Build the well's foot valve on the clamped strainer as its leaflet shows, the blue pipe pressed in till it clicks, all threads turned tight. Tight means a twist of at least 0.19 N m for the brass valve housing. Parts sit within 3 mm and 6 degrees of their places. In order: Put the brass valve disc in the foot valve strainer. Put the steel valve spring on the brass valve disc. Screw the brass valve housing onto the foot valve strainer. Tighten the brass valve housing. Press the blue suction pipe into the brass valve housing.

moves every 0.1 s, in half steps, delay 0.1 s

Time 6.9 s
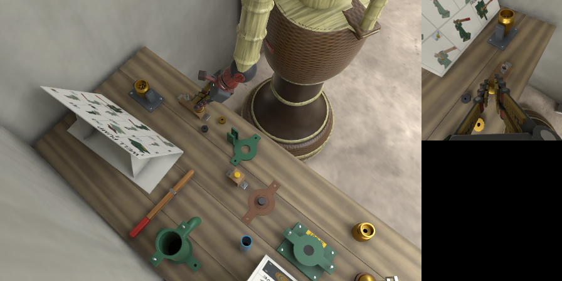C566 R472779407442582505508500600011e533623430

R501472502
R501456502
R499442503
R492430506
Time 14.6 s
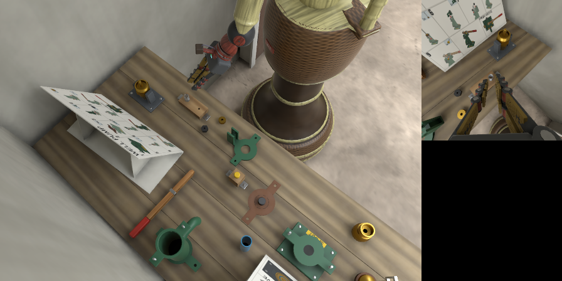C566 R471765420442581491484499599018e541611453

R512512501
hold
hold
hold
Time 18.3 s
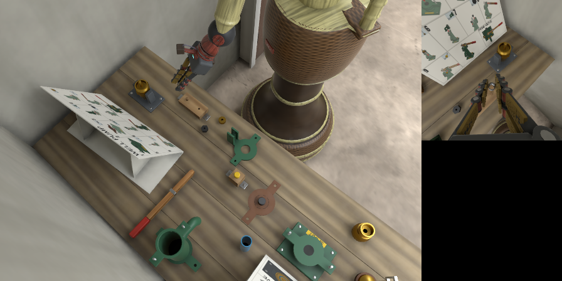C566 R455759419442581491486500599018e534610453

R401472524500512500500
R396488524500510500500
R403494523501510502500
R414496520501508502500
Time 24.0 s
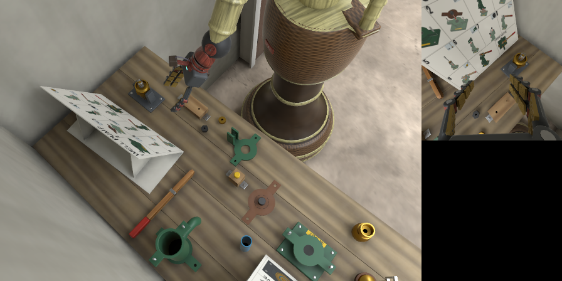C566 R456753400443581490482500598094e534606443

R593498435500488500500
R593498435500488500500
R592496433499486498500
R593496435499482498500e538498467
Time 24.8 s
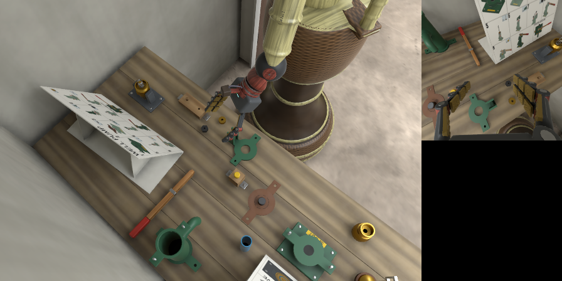C566 R494753372446581478461499592105e553604432

R593496435499476498500
R592496433499476498500
R594496432499476498500
R594496432499476498500
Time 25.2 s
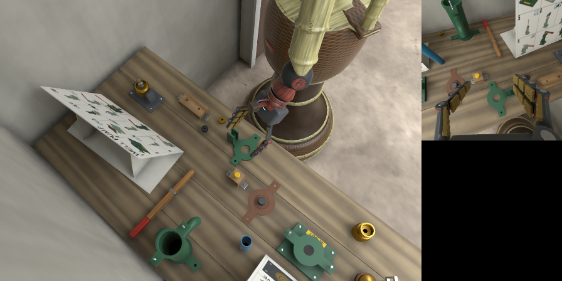C566 R513753358451581469446499584105e562604427

R595496434499478498500
R595498434501478497500
R594498432502478495500
R594500432508480490500
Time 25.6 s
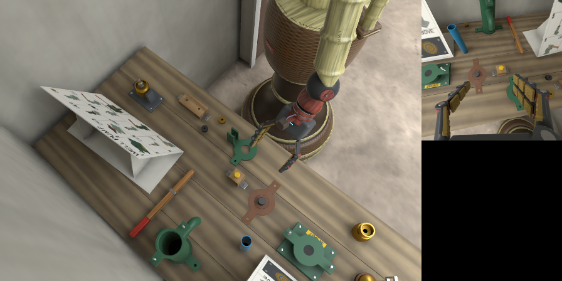C566 R533753344456582463434499575105e571605421

R592500433516484486500
R589500435519488484500
R588502437518488483500
R588502437518488483500
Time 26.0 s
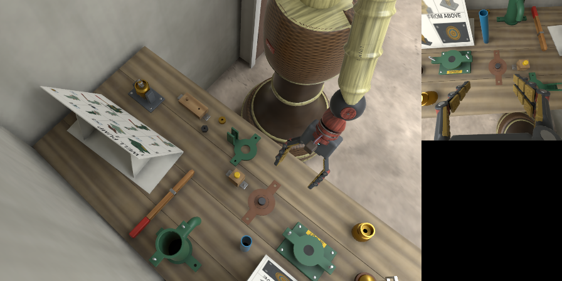C566 R551753330467588467426497567105e577604411

R590502436518486483500
R594502437518486483500
R596504436520486482500
R597502433520486482500
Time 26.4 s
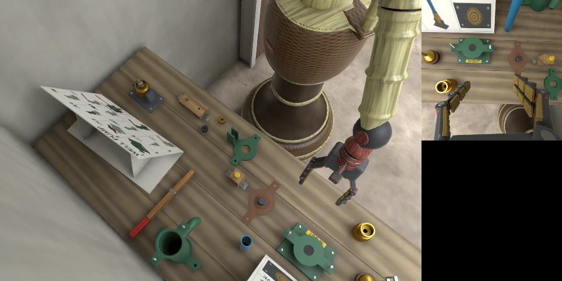C566 R570755317479595478420497560105e582609402

R595502434520486482500
R595502434520486482500
R591504436520488482500
R577518447516490486500
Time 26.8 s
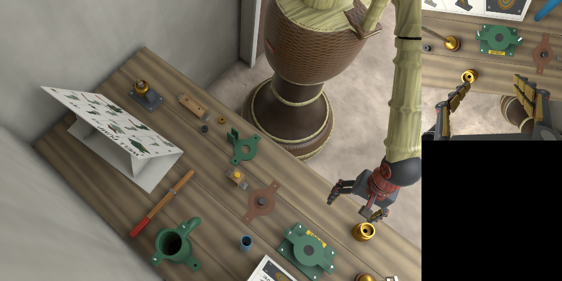C566 R590756303492599491415498552105e588621392

R556536463510492489500
R530548484506496493500
R511544495
R498528501
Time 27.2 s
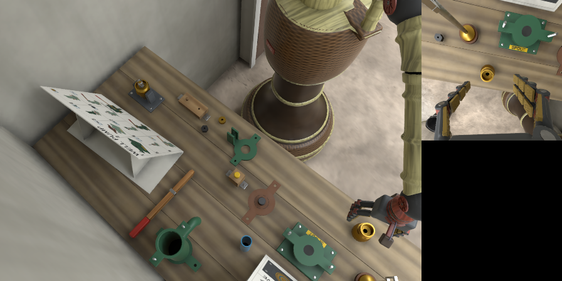C566 R602763295499600501412499547105e592636384

hold
hold
hold
R502498504
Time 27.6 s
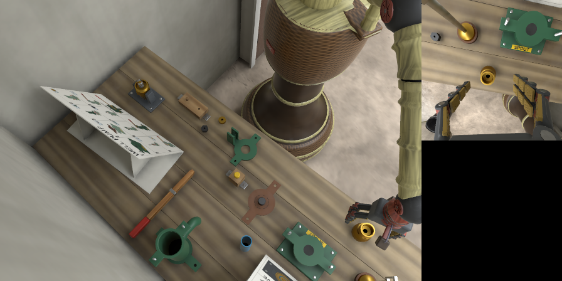C566 R602767295500600500412500547105e592639383

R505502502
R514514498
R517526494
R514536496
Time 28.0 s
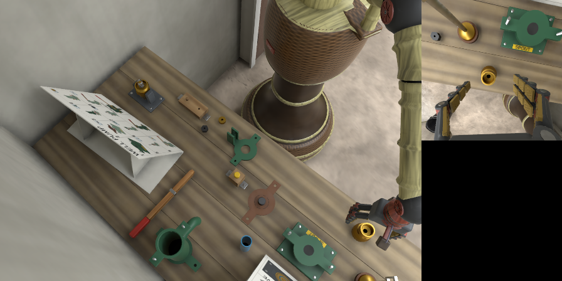C566 R603768294500600500412500547105e593640382

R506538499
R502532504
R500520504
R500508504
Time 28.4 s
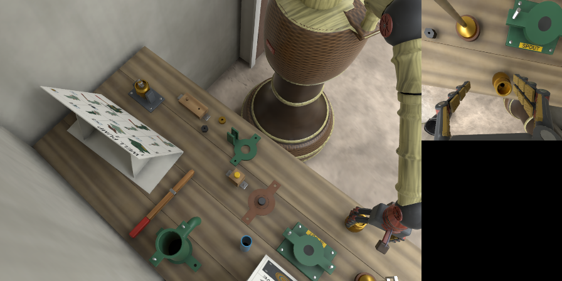C566 R605776293500600500412500547105e594646380

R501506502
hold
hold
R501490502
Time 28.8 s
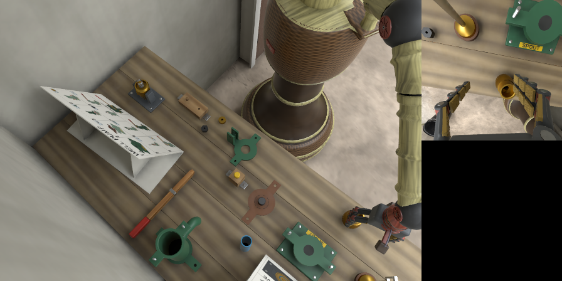C566 R605776293499600501412499548107e594648380

R499476507
R488472526
R477476546
R471490557
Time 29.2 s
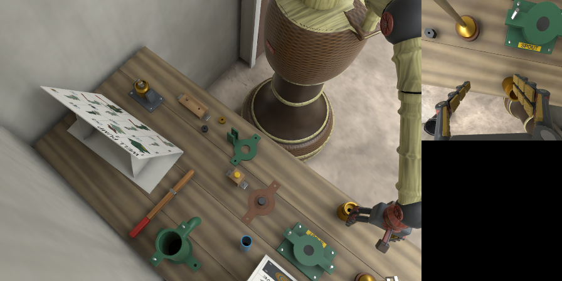C566 R604774295499600500412499547105e594644381

R475502551
R484518532
R494526511
R500520504
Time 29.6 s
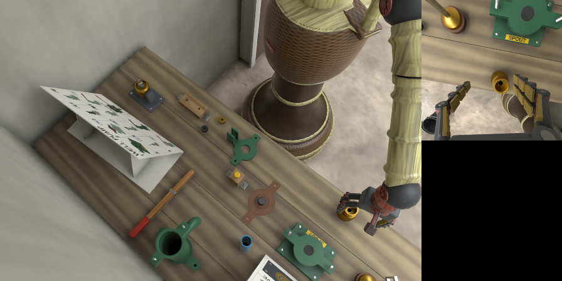C566 R599775304500600499412500547105e591636384

hold
hold
hold
hold
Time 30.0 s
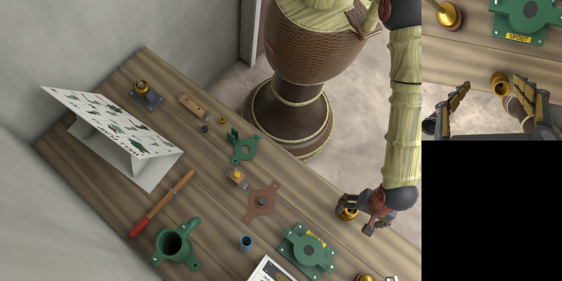C566 R599778304500600500412500547105e591638383

hold
R493498514
R485496525
R482496533
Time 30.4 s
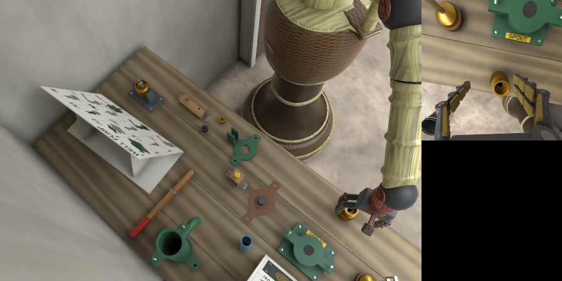C566 R599778304500600500412500547105e591638383

R485494529
R491498519
hold
hold
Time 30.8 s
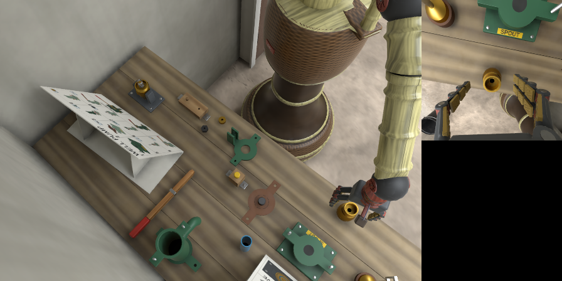C566 R595777309500600500412500547105e589634385

R502496504
hold
R500496504500500500460
R501496502500500500460
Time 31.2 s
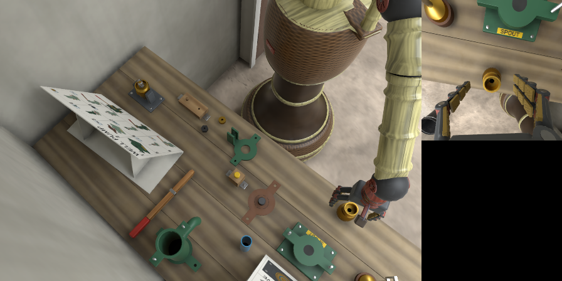C566 R595778310500600500412500547105e589634385

R501496502500500500460
hold
R502496504500500500460
R502496504500500500460
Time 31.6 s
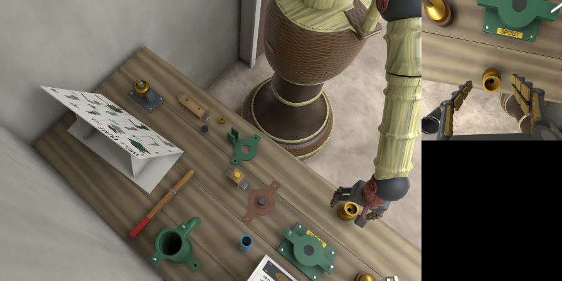C566 R595778309500600500412500547092e589634385

R502496504500500500460
R499496503500500500460
R499496503500500500460
R501496502500500500460
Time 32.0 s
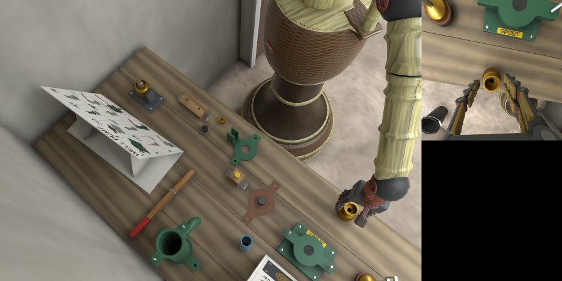C566 R595778309500600500412500547057e589634385

R502496504500500500460
R502496504498500501490
R502496504498500501490
R502496504500500500490
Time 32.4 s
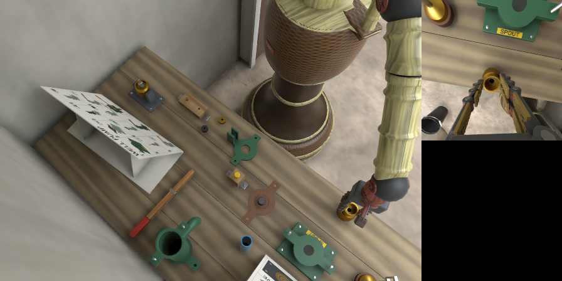C566 R595778309500600500412500547042e589634385

R501486502
R501464502
R497436503
R493412508496502502500
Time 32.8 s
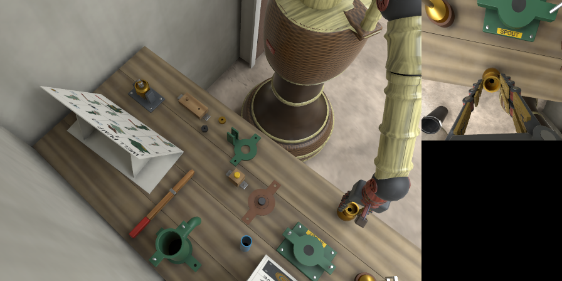C566 R595776309500600500412500547042e589633386

R481400516493504503500
R466394527490508507500
R452396535489512510500
R444400541488514512500
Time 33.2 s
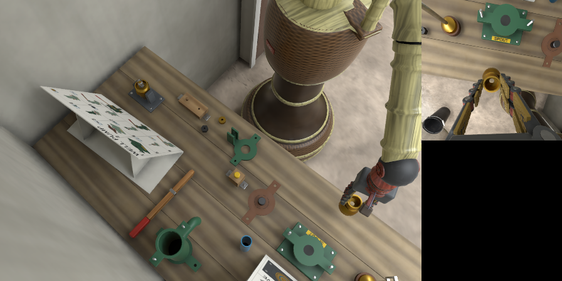C566 R592758312498600495413500550042e587618395

R434414548488514512500
R422434556486516513500
R413458565486516513500
R408478567486514513500
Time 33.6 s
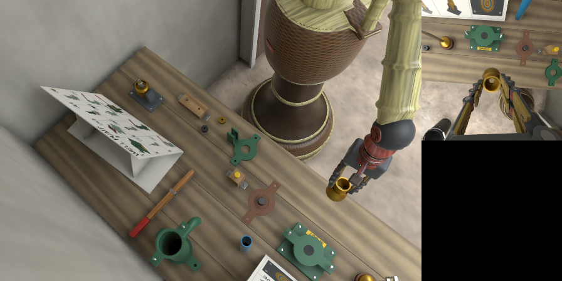C566 R578741321489598486419499558042e583601409

R405490571488514512500
R403496571488514512500
R405496571488514512500
R405496571488514512500
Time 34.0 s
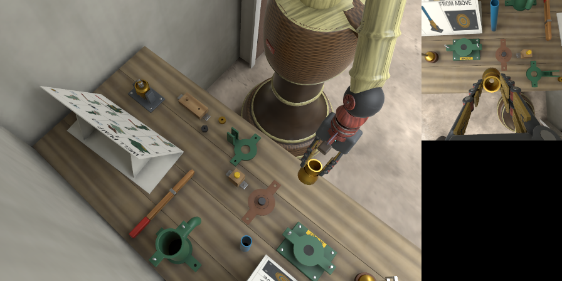C566 R559739334480595478425499566042e576593420

R406496572490516511500
R406496572489516510500
R406496572493518508500
R406498572497522503500
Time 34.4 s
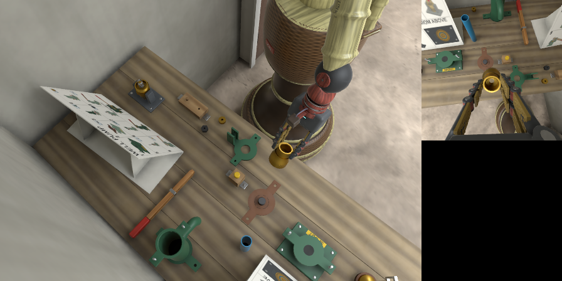C566 R539738348471592473432500573042e570590428

R405496571501524502500
R402496570501526502500
R403496571501526502500
R404496573501526502500
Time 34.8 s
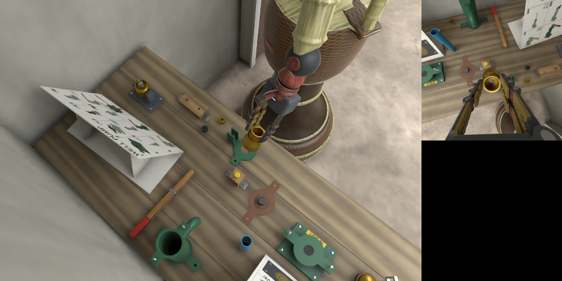C566 R520738362466591476444501583042e562589435

R404496573501526502500
R404496573502526504500
R405496571501526502500
R405496571502524499500
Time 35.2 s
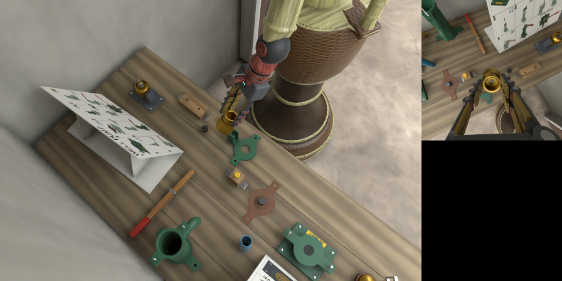C566 R500739376463591483460501592042e554589440

R405496571502522495500
R403496571503520488500
R402496570503518483500
R402496570502518481500
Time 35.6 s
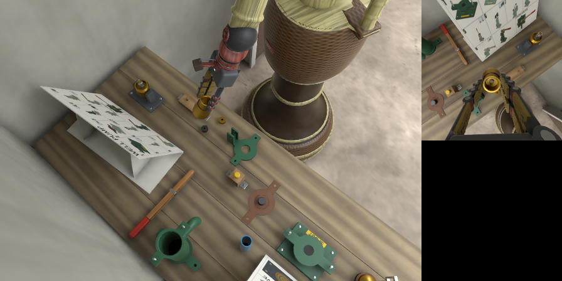C566 R481739390465593490474501597042e544588443

R405496571502516481500
R407494572502516481500
R407494572503516483500
R407496572503516483500
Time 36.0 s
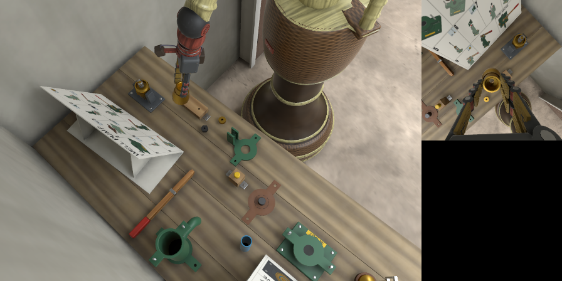C566 R461739404479598494486503599042e530590448

R407496570504516480500
R407496570504516480500
R413502565503516483500
R428512558502514486500
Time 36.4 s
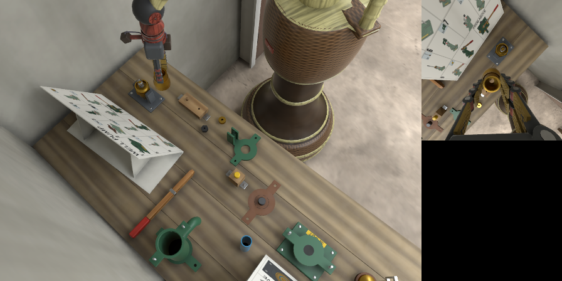C566 R442739418493600499497501600042e515597453

R452524540502508490500
R479534521501504497500
R496530506
R504514500
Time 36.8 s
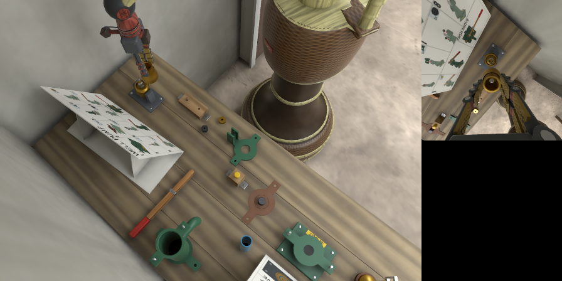C566 R431744426501600500504500600042e504605456

hold
hold
hold
R475500503
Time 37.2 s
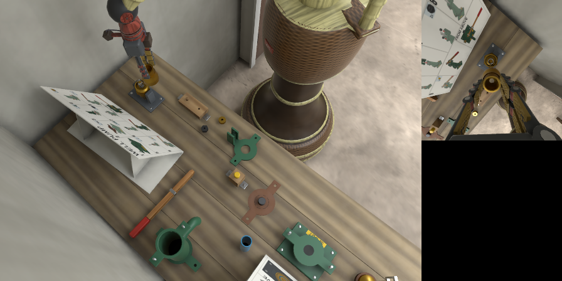C566 R431746426500600500504500600042e504606455

R453502502
R442514503
R451524503
R471530505
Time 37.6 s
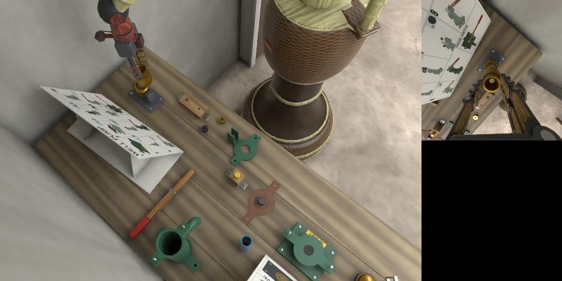C566 R423748426501600500504500600042e499611455

R490524502
R503514503
hold
hold
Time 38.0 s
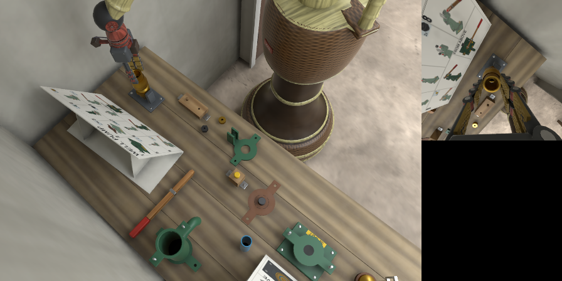C566 R419754426500600500504500600042e495616454

hold
hold
R501498502
R503502501
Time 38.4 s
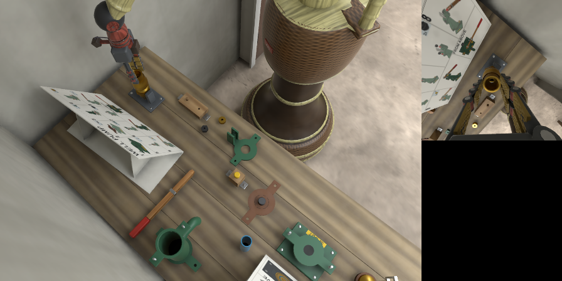C566 R420754426500600500504500600042e495616454

R503504501
R503506501
R501504502
R503506503
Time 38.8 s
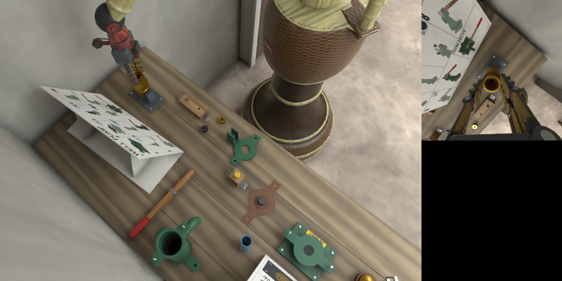C566 R420756426500600500504500600042e495617454

R502506504
R503506503
R501502502
hold
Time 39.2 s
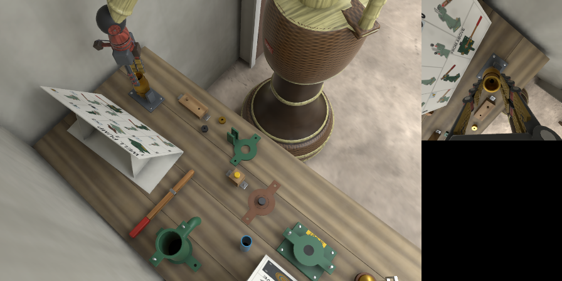C566 R420758426500600500504500600042e494618454

hold
R501500502500548500500
R501500502500596500500
R501500502500622500500
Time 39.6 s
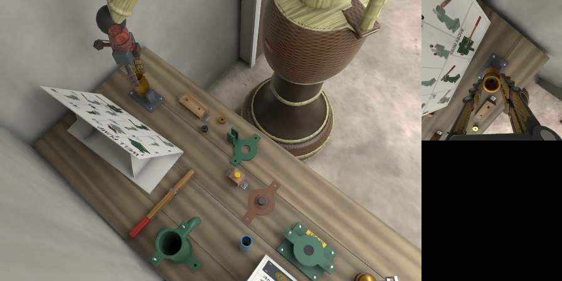C566 R420758426500600500514500599042e494619454

R501500502502626499500
R501500502502626499500
R501500502502626499500
R501500502502626499500
